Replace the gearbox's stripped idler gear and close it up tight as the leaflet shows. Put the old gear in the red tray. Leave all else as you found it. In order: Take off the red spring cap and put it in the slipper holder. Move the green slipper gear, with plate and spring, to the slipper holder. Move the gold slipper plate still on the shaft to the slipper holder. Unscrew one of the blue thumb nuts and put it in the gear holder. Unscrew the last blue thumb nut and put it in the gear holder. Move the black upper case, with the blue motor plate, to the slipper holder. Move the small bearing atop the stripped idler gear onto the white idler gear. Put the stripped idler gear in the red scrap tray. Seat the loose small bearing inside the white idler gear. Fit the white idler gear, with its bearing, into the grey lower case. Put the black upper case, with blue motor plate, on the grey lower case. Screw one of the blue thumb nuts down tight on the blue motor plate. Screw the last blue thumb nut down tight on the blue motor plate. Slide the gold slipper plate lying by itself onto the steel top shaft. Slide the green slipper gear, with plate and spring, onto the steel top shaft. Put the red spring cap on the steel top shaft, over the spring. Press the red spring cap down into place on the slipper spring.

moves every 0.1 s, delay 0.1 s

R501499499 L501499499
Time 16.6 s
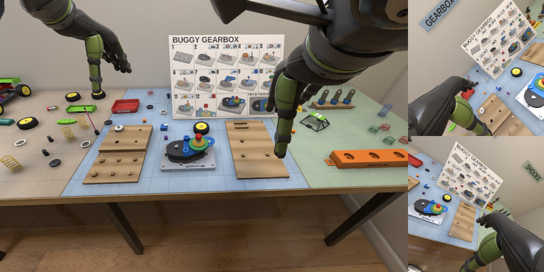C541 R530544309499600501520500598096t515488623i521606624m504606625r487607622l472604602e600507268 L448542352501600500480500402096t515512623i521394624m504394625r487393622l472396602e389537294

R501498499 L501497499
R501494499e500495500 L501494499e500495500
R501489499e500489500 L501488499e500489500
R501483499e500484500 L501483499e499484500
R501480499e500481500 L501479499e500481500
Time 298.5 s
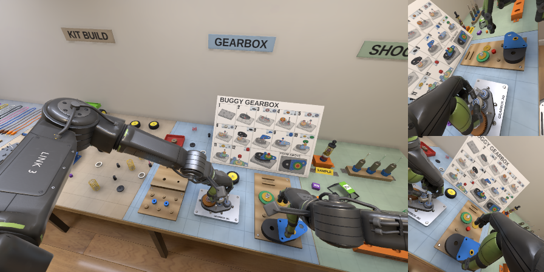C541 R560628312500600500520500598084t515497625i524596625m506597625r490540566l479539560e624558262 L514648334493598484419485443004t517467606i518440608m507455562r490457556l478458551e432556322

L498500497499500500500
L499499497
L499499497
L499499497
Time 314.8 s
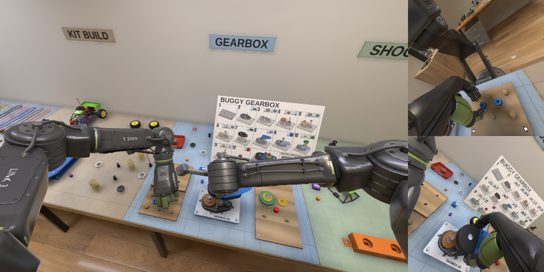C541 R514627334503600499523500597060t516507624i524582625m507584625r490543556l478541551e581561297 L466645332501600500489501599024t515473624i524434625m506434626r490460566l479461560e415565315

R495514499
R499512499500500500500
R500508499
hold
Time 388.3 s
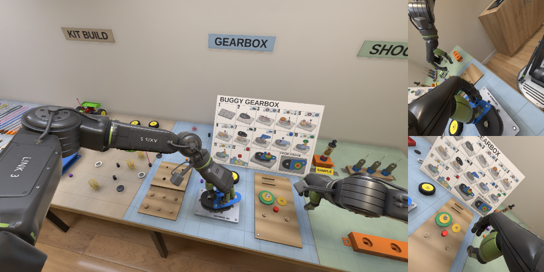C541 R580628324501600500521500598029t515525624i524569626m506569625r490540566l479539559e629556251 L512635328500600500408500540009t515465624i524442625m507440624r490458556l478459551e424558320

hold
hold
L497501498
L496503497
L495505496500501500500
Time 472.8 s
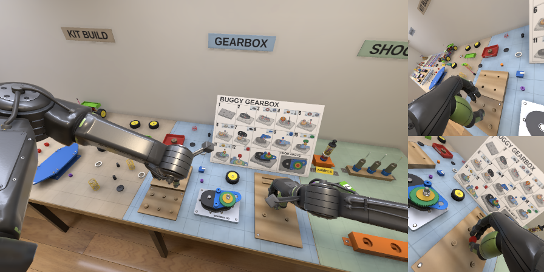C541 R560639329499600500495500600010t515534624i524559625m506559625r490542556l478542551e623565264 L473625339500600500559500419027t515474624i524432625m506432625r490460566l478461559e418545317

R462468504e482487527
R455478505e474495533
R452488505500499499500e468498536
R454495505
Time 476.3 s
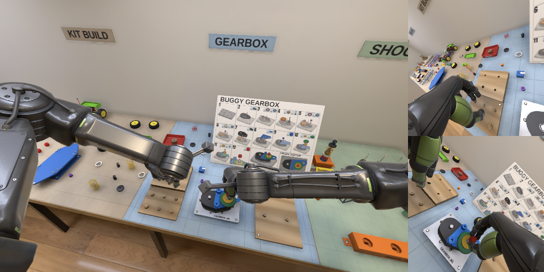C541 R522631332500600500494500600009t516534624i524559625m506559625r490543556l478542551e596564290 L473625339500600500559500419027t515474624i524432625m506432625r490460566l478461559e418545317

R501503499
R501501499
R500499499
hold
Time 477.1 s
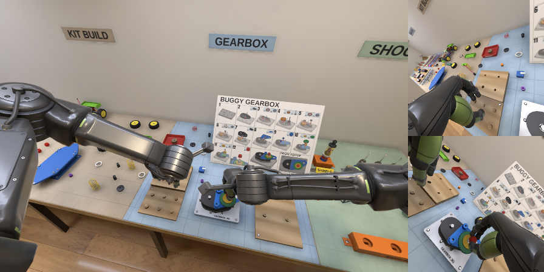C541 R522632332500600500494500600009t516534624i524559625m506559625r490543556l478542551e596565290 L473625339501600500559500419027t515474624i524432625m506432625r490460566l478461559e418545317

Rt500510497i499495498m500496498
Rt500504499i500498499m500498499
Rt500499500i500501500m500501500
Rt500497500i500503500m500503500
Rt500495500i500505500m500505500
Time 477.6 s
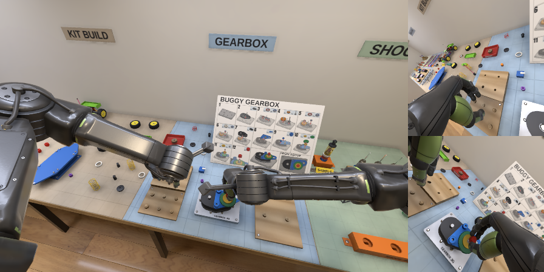C541 R522632332500600500494500600011t515533624i524560625m506560625r490543556l478542551e596565290 L473625339501600500559500419027t515474624i524432625m506432625r490460566l478461559e418545317

Rt500493500i499507500m500507500r500498503l500499501
Rt500495500r500498506l501498505
Rt500498500r500498506l500499504
Rr500500503l500499503
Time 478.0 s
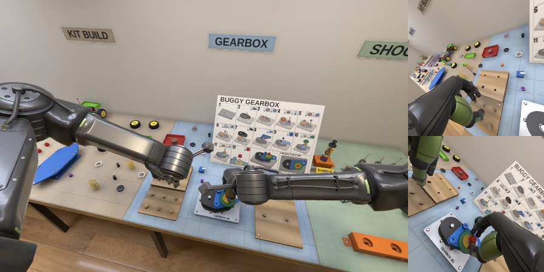C541 R522632332500600500494500600025t515526624i524567625m506567625r490541559l478540553e596565290 L473625339500600500559500419027t515474624i524432625m506432625r490460566l478461559e418545317

Rr500500502l500500502
Rr500500502
Rr500500502l501500502
Rr500500502
Rr500500502l500500502
R500495499l500500502
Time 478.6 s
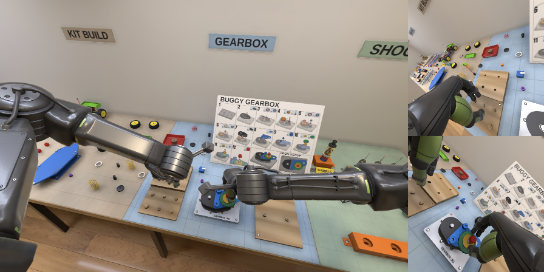C541 R522632332500600500494500600026t515526624i523568625m506568625r490540565l479539558e596565290 L473625339501600500559500419027t515474624i524432625m506432625r490460566l478461559e418545317

R500491498
R502489496
R504491493
R506494489
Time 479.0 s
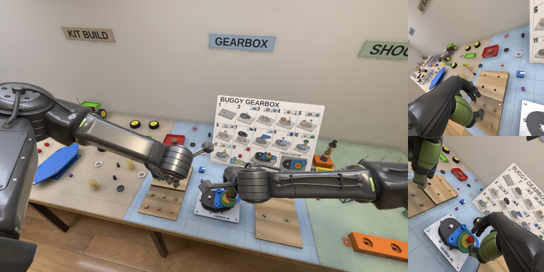C541 R522629331500600500494500600026t515526624i523568625m506568625r490540566l478539559e597564290 L473625339501600500559500419027t515474624i524432625m506432625r490460566l478461559e418545317

R506498486
R505501490
R503504494499501500500
hold
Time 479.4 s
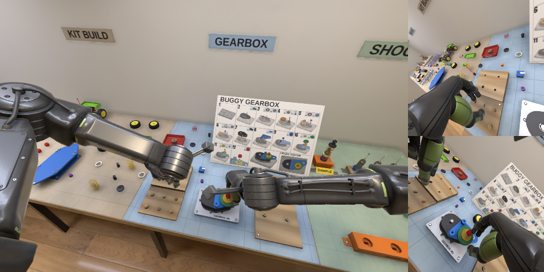C541 R524629327500600500494500600026t515526624i523568625m506568625r490540566l478539559e599564288 L473625339500600500559500419027t515474624i524432625m506432625r490460566l478461559e418545317

R500501498500500500500
hold
hold
hold
R501502499
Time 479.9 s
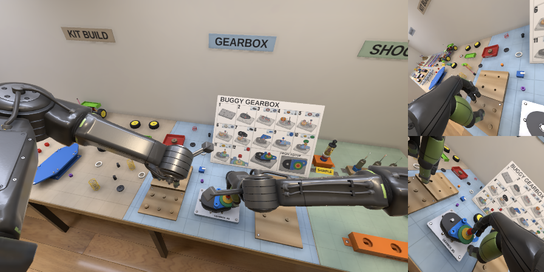C541 R524630327500600500494500600026t515526624i523567625m506568625r490540566l478539559e600564288 L473625339500600500559500419027t515474624i524432625m506432625r490460566l478461559e418545317

R500505499
R500507499i501500501
R501509499
R501510498i501503502
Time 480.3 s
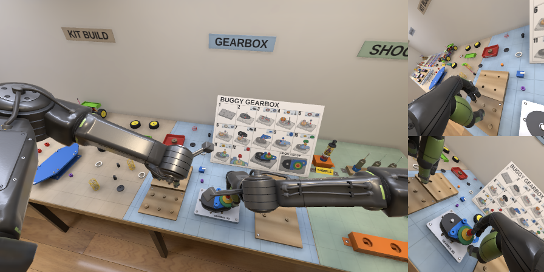C541 R524630328500600501494499600024t515526624i523564624m506568625r490540566l478539559e600565288 L473625339501600500559500419027t515474624i524432625m506432625r490460566l478461559e418545317

R501511497i501505502
R501511496i501507502
R501512496i501509502
Ri502510503
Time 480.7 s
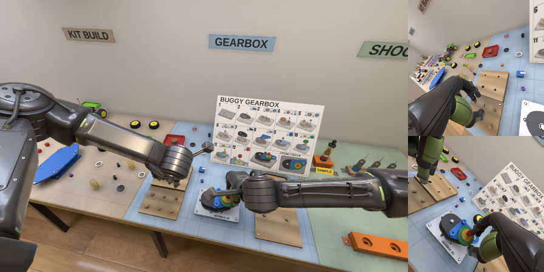C541 R524630328499600502494498600023t515526624i523562624m506568625r490540566l478539559e600566288 L473625339500600500559500419027t515474624i524432625m506432625r490460566l478461559e419545318

Ri502510503
Ri502511503
Ri502512503
Ri502512503
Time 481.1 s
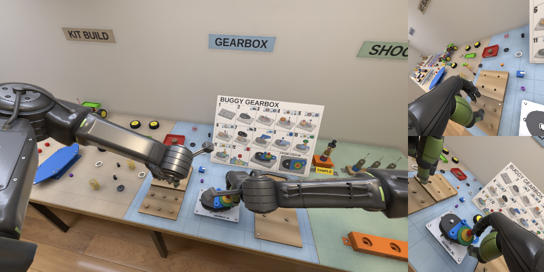C541 R524630328499600502494497600024t515526624i523563624m506568625r490540566l478539559e600566288 L473625339500600500559500419027t515474624i524432625m506432625r490460566l478461559e419545318

R501507496i502513503
R501500496
R502489497i502512503
R503478498
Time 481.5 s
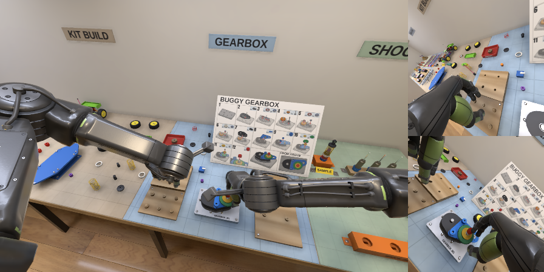C541 R525629327500600500494500600030t515526624i525575627m506568625r490540566l478539559e600564288 L473625339500600500559500419027t515474624i524432625m506432625r490460566l478461559e419545317

R510473497499502500500i499497499
R520477493499505500500i498492498e515483490
R533483490499507500500i499492498e522487482
R542489488499509499500e530490475
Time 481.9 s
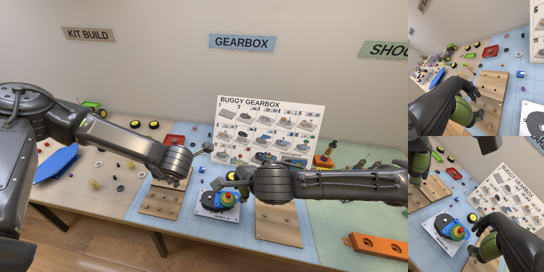C541 R531620325500600499499501600027t515526624i524571626m506568625r490540566l478539559e604559285 L473625339501600500559500419027t515474624i524432625m506432625r490460566l478461559e419545317

R546492488499510500500i500498500e531493470
R545493488499510500500
R538494489499509499500
R530495491499507499500
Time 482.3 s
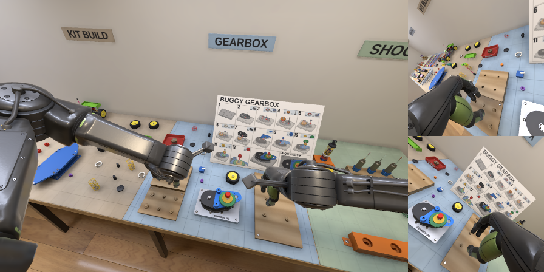C541 R551617320500600498515502599026t515526624i524568626m506568625r490540566l478539559e619556270 L473625339500600500559500419027t515474624i524432625m506432625r490460566l478461559e418545317

R520496495499505500500
R512497497500503500500
R505498498
hold
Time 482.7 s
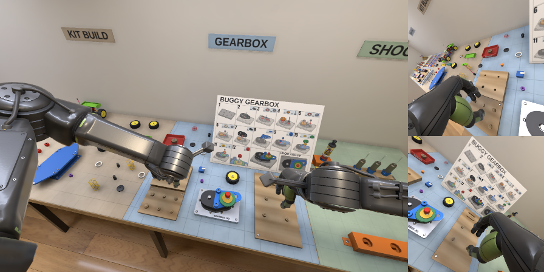C541 R558616319500600497520503598026t515526624i524568626m506568625r490540566l478539559e622556265 L473625339500600500559500419027t515474624i524432625m506432625r490460566l478461559e418545317

R500499499
hold
hold
hold
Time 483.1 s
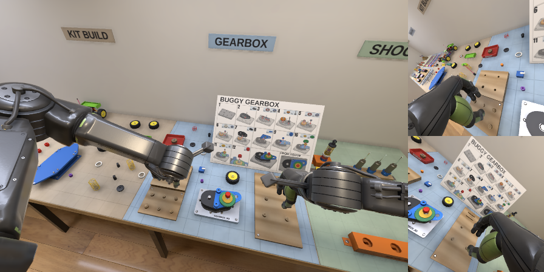C541 R558616319500600497520503598026t515526624i524568626m506568625r490540566l478539559e623555265 L473625339500600500559500419027t515474624i524432625m506432625r490460566l478461559e418545317

hold
hold
hold
hold
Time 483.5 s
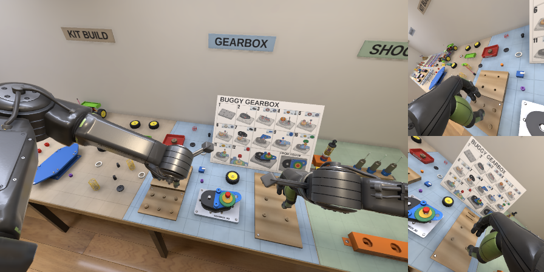C541 R558616319500600497520503598026t515526624i524568626m506568625r490540566l478539559e623555265 L473625339500600500559500419027t515474624i524432625m506432625r490460566l478461559e418545317

done
